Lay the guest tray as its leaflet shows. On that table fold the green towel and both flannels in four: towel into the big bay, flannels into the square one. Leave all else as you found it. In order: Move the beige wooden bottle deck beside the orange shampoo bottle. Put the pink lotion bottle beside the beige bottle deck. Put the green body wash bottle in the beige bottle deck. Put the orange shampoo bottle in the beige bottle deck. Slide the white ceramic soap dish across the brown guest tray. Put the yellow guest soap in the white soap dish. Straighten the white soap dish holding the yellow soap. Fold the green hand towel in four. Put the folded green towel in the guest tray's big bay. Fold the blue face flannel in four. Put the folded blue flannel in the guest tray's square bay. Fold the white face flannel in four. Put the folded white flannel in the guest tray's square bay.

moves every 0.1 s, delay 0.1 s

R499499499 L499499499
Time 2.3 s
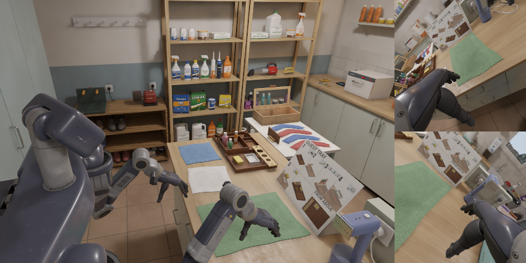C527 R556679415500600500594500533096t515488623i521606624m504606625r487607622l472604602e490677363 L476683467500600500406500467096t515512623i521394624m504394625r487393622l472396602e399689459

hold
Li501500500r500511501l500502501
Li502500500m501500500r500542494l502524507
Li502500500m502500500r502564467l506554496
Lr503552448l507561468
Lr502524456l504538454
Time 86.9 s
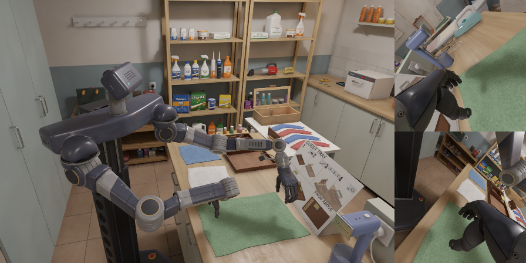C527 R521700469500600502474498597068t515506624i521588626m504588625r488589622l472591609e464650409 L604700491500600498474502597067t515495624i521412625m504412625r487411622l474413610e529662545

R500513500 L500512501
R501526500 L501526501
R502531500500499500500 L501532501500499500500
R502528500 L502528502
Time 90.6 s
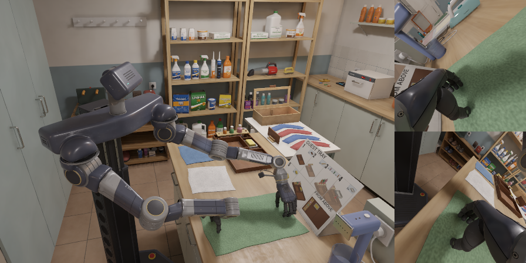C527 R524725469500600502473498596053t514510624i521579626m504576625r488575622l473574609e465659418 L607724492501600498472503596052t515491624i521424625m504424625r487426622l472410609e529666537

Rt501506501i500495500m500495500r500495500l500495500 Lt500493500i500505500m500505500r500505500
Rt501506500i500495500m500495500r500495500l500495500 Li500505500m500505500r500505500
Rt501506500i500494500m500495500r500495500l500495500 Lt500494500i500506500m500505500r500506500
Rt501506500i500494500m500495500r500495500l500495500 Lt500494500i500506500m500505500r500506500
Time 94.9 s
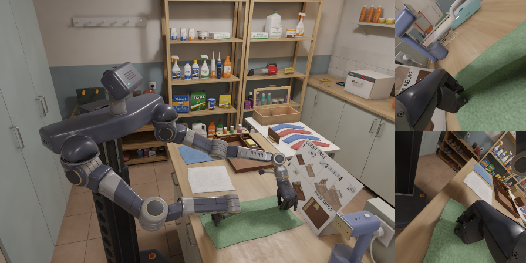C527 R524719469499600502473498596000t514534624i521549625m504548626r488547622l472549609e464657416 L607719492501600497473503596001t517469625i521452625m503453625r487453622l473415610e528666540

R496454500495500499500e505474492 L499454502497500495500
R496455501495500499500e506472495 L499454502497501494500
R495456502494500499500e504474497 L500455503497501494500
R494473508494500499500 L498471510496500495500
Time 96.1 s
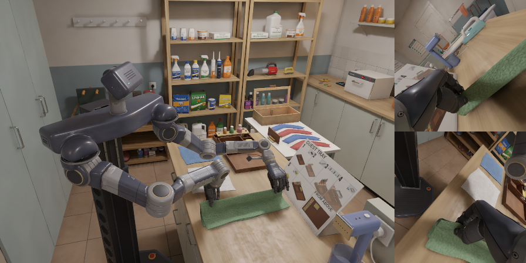C527 R517710488507597476474525593000t514533624i521549625m503549626r488547622l472549609e470647423 L602710512517595473477530592001t517468624i521451625m503453626r487453622l473415610e515677556

R489530528494500499500 L492529529493500497500
R491524522495500498500t506538481i497479489m502489493r500502500l500502500 L493523522495500498500t503462481i498519490m502509494r500498500l500502500
R494513510t503522492i499494497m501501498r499508500l499507501 L497511511t500477492i500504497m501498498r500492500l500507500
Rt501501499i500513501m500513500r499520502l499518501 Lt498497498i500487501m500484501r500484500l500512500
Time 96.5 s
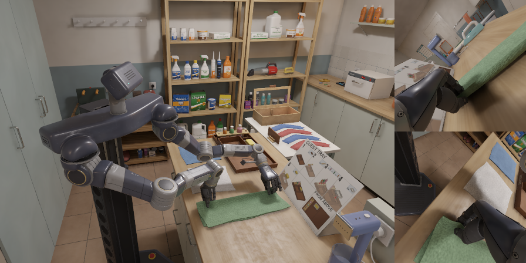C527 R514722499509594467474534590000t514534624i521549625m503549626r488547622l472549609e471651434 L599722523520591463479540589001t517469624i521451625m503453625r487453622l473416610e511680557

Rt501493501i500517501m501515500r499520502l500518500 Lt498505500i500483501m500486500r500483500l499510500
Rt502490501i500519500m502515499r501511499l501513499 Lt497508501i499484500m501484500l500508500
Rt501490501i500510499m501509499r501504498 Li500490499m501491499r500494500l500505499
Rt500496500i500502499m501503500 Lt499503500i500497499m501496500
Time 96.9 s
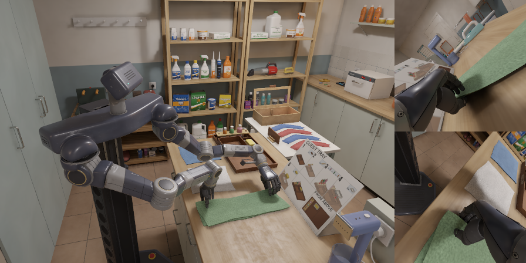C527 R514722499510594467474535590020t515530624i521565626m503564625r487567623l472568610e471652435 L600722523520591464479540589019t515471624i521435626m503437625r487435622l472428610e512680557

Rt500499500 Li500501500
R497498504t500501500 L496497505
R495497510 L494494514
R494491514502500500500t500498500i500502500m500502500r500502500l500503500 L493484517503500501500t500505500i500495500m500495500r500494500l500494500
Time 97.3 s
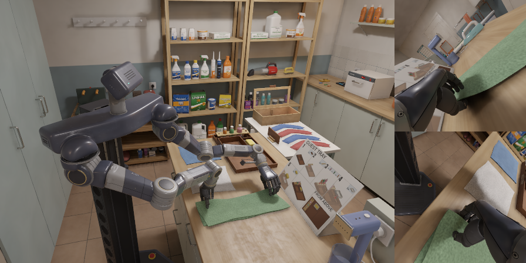C527 R514722500509594467475534590027t515526624i521567625m504567625r487568621l472569609e471652435 L599722524520591464479540589026t515474624i521433625m504433625r487433622l472431609e511680557

R495484514504500501500e502493504 L494470512510499503500e497493515
R496477508507500502500t500493500i500507500m500507500r500507500l500507500e502492496 L494468503512496504500t501508500i500492500m500492500r500492500l500491500e495495515
R498472500510500503500e500495487 L491477495509491504500t501507500i500493500m500493500r500493500l500493500
R501475490509503502500t500494500i500505500m500506500r500506500l500505500 L488487491505487504500t500507500i500493500m500494500r500493500l501494500
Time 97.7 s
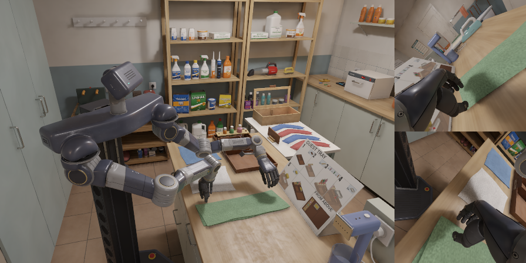C527 R512716506508596473474529592032t515523624i521570625m504570625r487570622l472573609e472649436 L597712530518595475475529592036t515479624i521427625m504427625r487427622l472425609e509678563

R503483482506508500500t500497500 L487493489502485504500t500507500i500493500m500494500r500493500l501496500
R504491477503512500500t500497500i500502500m500502500r500503500l500503500 L486497489500483504500t500506500i500494500m500494500r500494500l500494500
R505495474502512500500 L485498488500483503500t500507500i500493500m500493500r500493500l500493500
R505496472502512499500t500497500i500503500m500502500r500502500l500503500 L484498488500483503500t500506500m500494500l500494500
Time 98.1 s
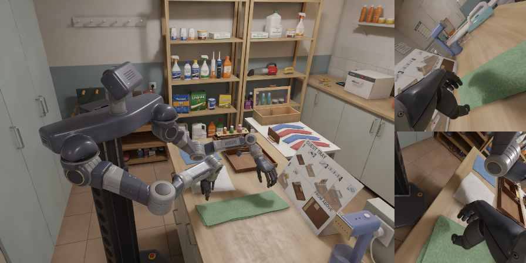C527 R514708499504598482484519597043t515518624i521575625m504576625r487576622l472578609e470649424 L592709526516597484453522585053t515487624i521419625m504419625r487418622l473417609e500685564

R505496471503512499500t500498500e490500472 L484498488500482503500t500508500i500493500m500493500r500493500l500493499
R505496471503512499500t500497500i500503500m500503500r500502500l500502500 L485498487500482503500m500494500l501498500
R506496471502512499500 L485498488500483503500t500508500i500492500m500492500r500492500l500495498
R506496472502512500500t500498500i500502500m500503500r500503500l500502500 L485499488500483504500l500496498
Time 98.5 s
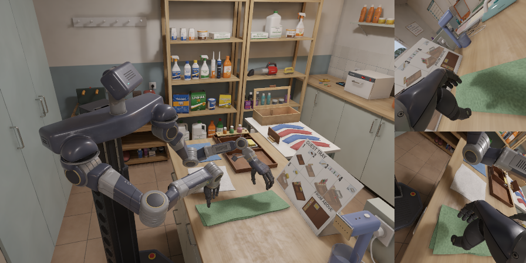C527 R516707487502599485502515599048t515515624i521578625m504578625r487578622l472581609e465649412 L585709521516598488431520570069t515496624i521411625m504411625r487410622l472408608e491693560

R506496472503512500500 L486499488500483504500t500508500i500492500m500492500r500492500l499492497
R505496472503512499500t500498500i500503500m500502500r500503500l500503500 L485498487501483503500t500506500l499493497
R505496471502512499500e487499480 L485498487501483503500t500508500i500492500m500492500r500492500l499491496e492507490
R505496471502512499500t500497500i500503500m500502500r500502500l501503500e488497482 L485499488500483503500m500494500r500494500l500493496
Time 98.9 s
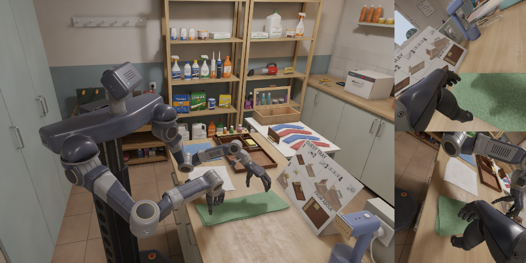C527 R520705474500599489521511597053t515513624i521580625m504581625r487581622l472583609e459651402 L579708516514599493414515549087t515504624i521402626m504402625r487402622l472404607e485698554

R505496472502512499500 L485499489500483504500t500507498i500493498m500492499r500492499l500492496
R506496472502512500500t500497500i500502500m500503500r500502500l500502500 L486499489501483504500i500495498r500494498l500494496
R506496472503512500500r500502500l500501500 L486501488501483503500t500508496i500492496m500492497r500492496l499490494
R505496471503512499500t501497500i499502500m500503500r500503500l500502500 L485502488500482503500
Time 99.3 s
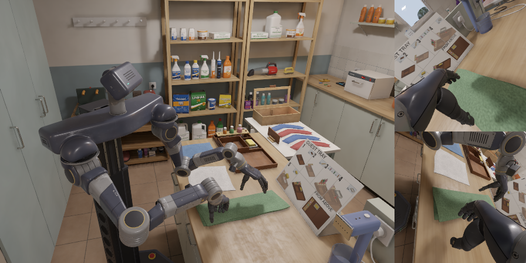C527 R523704462500600492539507592058t514511624i522583625m504583625r487583622l473587609e453651394 L573708511510599496404510525096t515512623i521394624m504394625r487393621l473397603e483700549

R504495471502512499500 L485504488500482503500
R505495472502513499500t500497500i500503500m500502500r500503500l500502500 L485506488501483503500l500498498
R506496472502512499500t500498500e488498489 L485507489501483504500
R505496472502512499500t500498500i500503500m500502500r500502500l500502499e488497489 L486508489500483504500l500499499
